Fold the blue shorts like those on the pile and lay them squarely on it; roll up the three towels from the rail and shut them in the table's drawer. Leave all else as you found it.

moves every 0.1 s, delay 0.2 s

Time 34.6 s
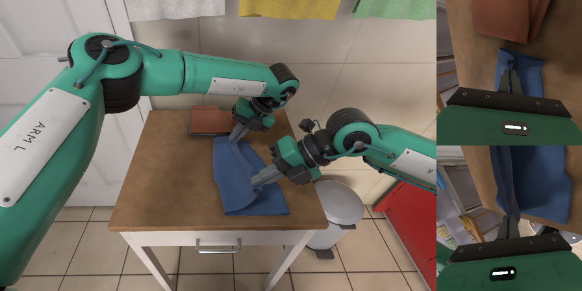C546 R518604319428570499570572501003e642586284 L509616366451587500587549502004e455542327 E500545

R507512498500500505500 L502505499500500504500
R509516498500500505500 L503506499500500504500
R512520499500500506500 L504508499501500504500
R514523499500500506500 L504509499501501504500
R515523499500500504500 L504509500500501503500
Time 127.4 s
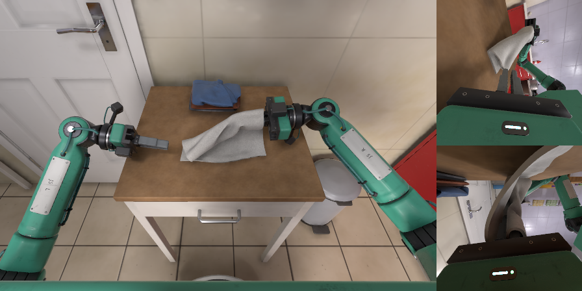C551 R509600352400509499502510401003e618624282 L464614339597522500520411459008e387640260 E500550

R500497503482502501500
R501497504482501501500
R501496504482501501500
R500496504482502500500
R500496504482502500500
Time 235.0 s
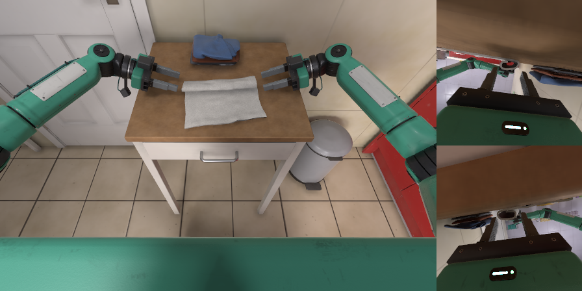C557 R533617388407536500500500400052e619602300 L466617384593536501499500600053e373593300 E500556

R497499501500500500500 L502500499500500500500
R495500501 L504501499
R493500501 L506502498
R491500501 L507502499
R490500501 L507502499
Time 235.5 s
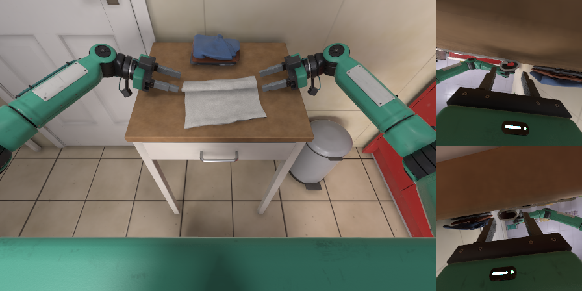C557 R531617388407536499500500400062e617603301 L467618384593536500500500600057e373593301 E500556

R490501500 L507502499
R491501499 L507501499
R491500499 L507500499
R491500499 L506500499
R493500499 L505500499
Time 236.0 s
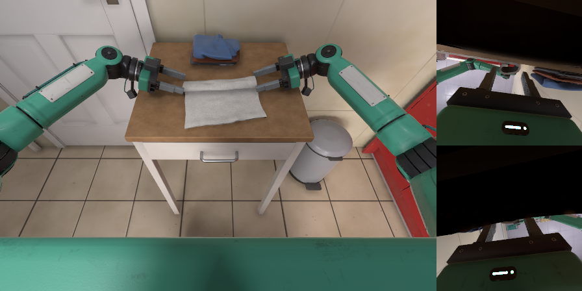C557 R526618389407536499501500400062e615603303 L471619384593536500500500600057e375594302 E500556

R496500499 L503499499
R498499499 L502499499
hold
hold
hold
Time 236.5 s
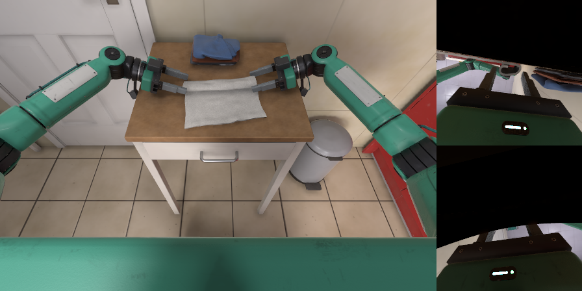C557 R524618389407536499500500400062e614604303 L473619384593536500500500600057e376595302 E500556

R500499499500500500466 L500499499500500500469
hold
hold
hold
hold
hold
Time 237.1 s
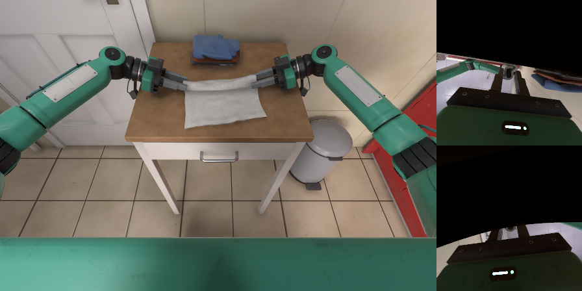C557 R524618389407536499500500400028e614604303 L473619384593536500500500600026e376595302 E500556

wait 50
R500498499500500500490 L500498499500500500490
R500498499500500500490 L500497499500500500490
R500498499500500500491 L500497499500500500492
R500498499500500500491 L500498499500500500492
R500498499501500500495
R500498499501500500495
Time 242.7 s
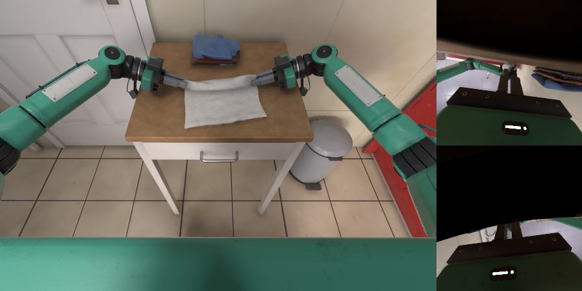C557 R524618389407536499500500400009e614604303 L473619384593536500500500600007e376595302 E500556

R500499499500500500500
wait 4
R500496498 L500496499501500500500
R500493497501500500500 L500493499502500500500
R501487495503500501500 L500486498503500500500
R501482492504500501500 L500481498504500499500e497492502
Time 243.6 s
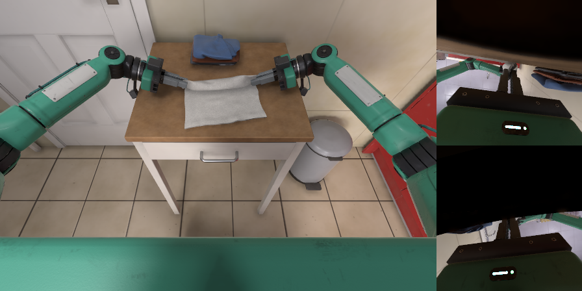C557 R524617389407536499500500400005e614604303 L473618384593536500500500600006e376594302 E500556

R500478490505500501500 L499477498505500498500
R500476490507500502500e510494495 L499475498506500498500
R500476489508500502500 L499474498508500498500
R501476490509501502500 L500474497509499499500
R500476490510501502500 L500476495510498499500
